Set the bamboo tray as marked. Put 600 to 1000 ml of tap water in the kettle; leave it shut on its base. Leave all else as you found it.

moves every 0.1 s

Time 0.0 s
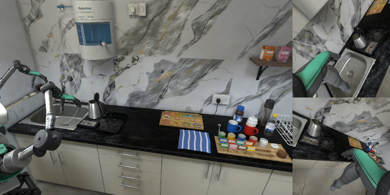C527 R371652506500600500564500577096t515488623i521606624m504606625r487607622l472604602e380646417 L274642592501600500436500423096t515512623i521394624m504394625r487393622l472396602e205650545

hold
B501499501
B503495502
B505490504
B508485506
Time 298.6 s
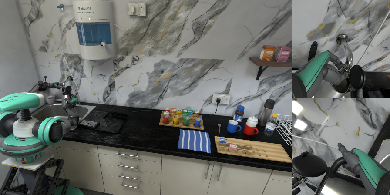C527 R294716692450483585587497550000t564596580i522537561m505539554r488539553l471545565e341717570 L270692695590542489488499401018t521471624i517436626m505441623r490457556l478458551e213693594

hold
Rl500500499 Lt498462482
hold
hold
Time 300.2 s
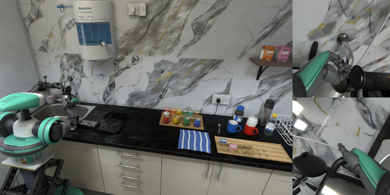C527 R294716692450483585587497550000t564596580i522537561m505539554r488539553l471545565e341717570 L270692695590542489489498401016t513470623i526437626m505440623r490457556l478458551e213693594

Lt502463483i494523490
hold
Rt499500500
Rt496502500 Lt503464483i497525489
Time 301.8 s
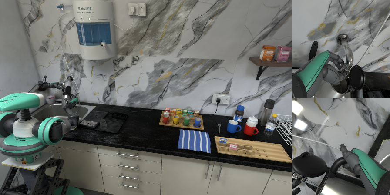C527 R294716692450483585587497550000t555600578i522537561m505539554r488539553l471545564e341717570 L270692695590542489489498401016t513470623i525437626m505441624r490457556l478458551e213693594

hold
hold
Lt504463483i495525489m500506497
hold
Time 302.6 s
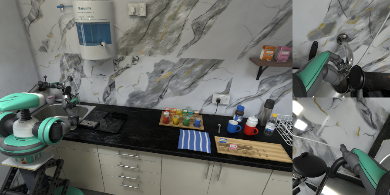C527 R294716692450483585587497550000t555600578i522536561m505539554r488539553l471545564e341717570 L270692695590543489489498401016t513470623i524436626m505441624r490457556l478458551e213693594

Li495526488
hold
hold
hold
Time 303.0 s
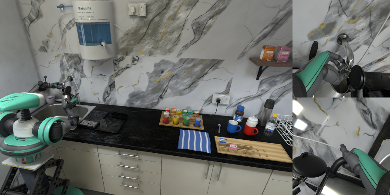C527 R293717692450483585586497550000t555600578i522536562m505539554r488539553l471545564e341717570 L270692695590543489489498401016t515471624i531438625m506442624r490457556l478458551e213693594

hold
hold
hold
Lt505462482m500504498
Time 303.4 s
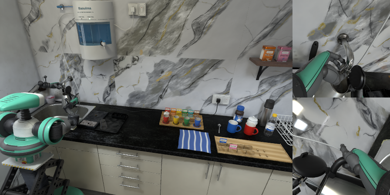C527 R293716692450483585587497550000t555600578i522536562m505539554r488539553l471545564e341717570 L270692695590543489489498401016t515471624i531438625m506442624r490457556l478458551e213693594

Lt506462482i488525488
hold
Li489526487
Lt506461481i489527487
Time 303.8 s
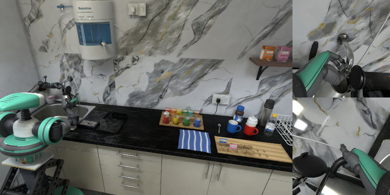C527 R293716692450483585587497550000t555600578i522536562m505539554r488539553l471545564e341717570 L270692695590543489489498401016t515471624i528437626m505441624r490457556l478458551e213693594

hold
hold
hold
hold
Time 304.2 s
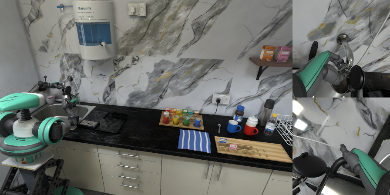C527 R293716692450483585586497550000t555600578i522536562m505539554r488539553l471545564e341717570 L270692695590542489489498401016t514470624i526437626m505441624r490457556l478458551e213693594

Lt508462481i493528486
hold
hold
hold
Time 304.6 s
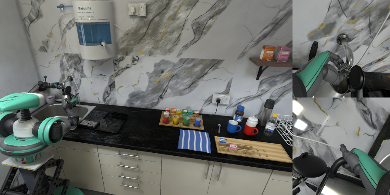C527 R294716692450483585587497550000t555600578i522536562m505539554r488539553l471545564e341717570 L270692695590542489489499401016t514470623i524437626m505441624r490457556l478458551e213693594

hold
hold
L500491498502496500500
L500491497502492499500
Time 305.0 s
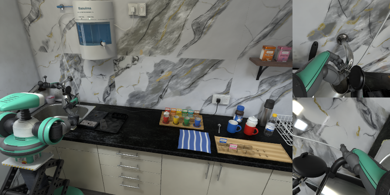C527 R294716692450483585586497550000t555600578i522536562m505539554r488539553l471545564e341717570 L270692695590543490490499401016t514471624i524437625m505441624r490457556l478458551e212693594

L500491496502489499500
Rl500500499 L500492496502488499500e473500491
L500491496502486499500
L500491496502484499500t510463482i495530486
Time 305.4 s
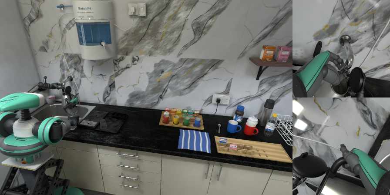C527 R294716692450483585586497550000t555600578i522536562m505539554r488539553l471545564e341717570 L270692694590543503505498400016t513469623i524436626m505440624r490457556l478458551e201695590

L501492496502483499500
L501492496502482499500
L501492495502482499500
L502492495503481500500
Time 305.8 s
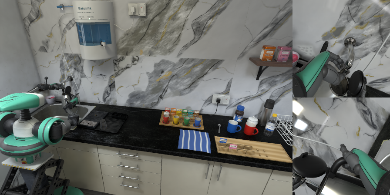C527 R294716692450483585586497550000t555600578i522536562m505539554r488539553l471545564e341717570 L270692694587543523527498404016t514469623i524436626m505439624r490457556l478458551e194691587

L502492495503481500500
L502492495502480500500
L503492495502480500500
L503492495503480500500e506495503
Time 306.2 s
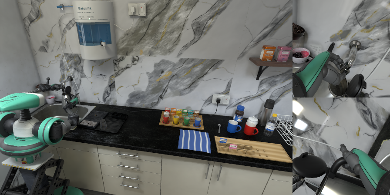C527 R294716692450483585587497550000t555600578i522536562m505539554r488539553l471545564e341717570 L270692693578544544550498413016t514469623i524436626m505439624r490457556l478458551e193688586

L503492496503480500500e510495505
L503492496502480500500t511464483i495531485m501507497e514494507
Rt499500500 L503492496502481500500
L503492496503481500500
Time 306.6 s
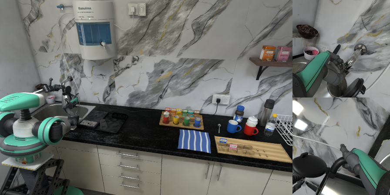C527 R294716692450483585586497550000t554600578i522536562m505539554r488539553l471545564e341717570 L270692693565543562570498428017t514469623i524436626m505439625r490457556l478458551e196686587

L503491497503482500500
L503491497502483501500
L503491497502484501500
L503491497503485501500t512464483i495529487
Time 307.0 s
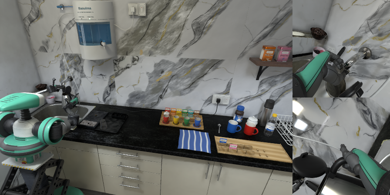C527 R294717692450483585587497550000t554600578i522536562m505539554r488539553l471545564e341717570 L271692693551544574583498444017t513469623i524435626m505438625r490457556l478458551e203686590

L502492497503487501500
L502492497503488501500
Li494532485m501509496
R500494497 Lt513465483i494531486
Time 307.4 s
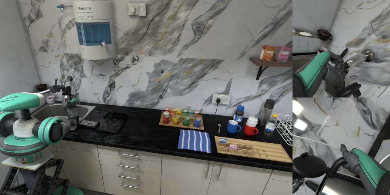C527 R294717692450483585587497550000t554600578i522536562m505539554r488539553l471545564e341717570 L271692693542544580589498454018t513469623i525433626m505437625r490457556l478458551e208685592

hold
hold
hold
Lt508481494i497516495m500505498
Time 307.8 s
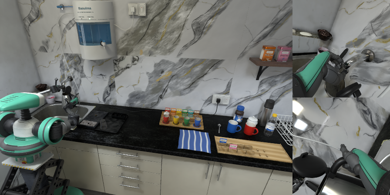C527 R294716692450483585587497550000t554600578i522536562m505539554r488539553l471545564e341717570 L271692693542544580589498454018t513469623i525433626m505437625r490457556l478458551e208686592

L500491498502496501500t500501500i500501500m500501500
Li500499500m500499500
L500492498t501501500i500499500m501498500
Lt502501500i499499499m501498499
